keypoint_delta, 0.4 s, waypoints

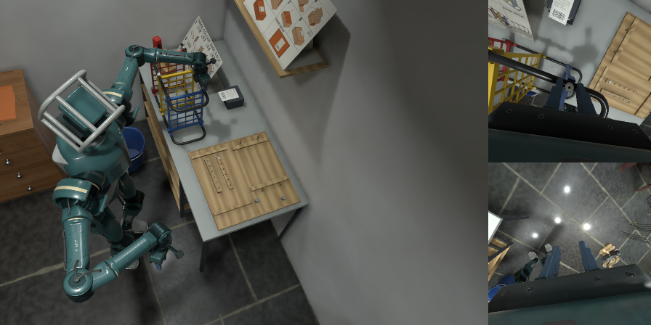R -121 1488 376, -1 96 -27, -28 -26 -93, 36. L -5 1504 1314, 13 99 8, 54 0 -84, 26. Base. Camera 1854, 12 86 50, 99 -14 0

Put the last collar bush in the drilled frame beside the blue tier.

R500500500500500500500500500 L503481499 B499499500
